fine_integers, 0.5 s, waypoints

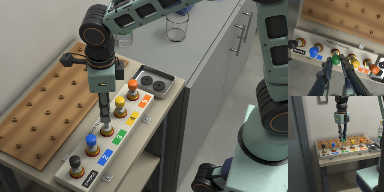R 440 85 117, 1 0 -100, 43 -90 1, 25. Camera 115 690 961, 22 -62 -76, -94 -35 1
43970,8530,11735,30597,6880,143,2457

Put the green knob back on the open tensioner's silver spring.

43780,8760,11001,30620,7046,158,1845
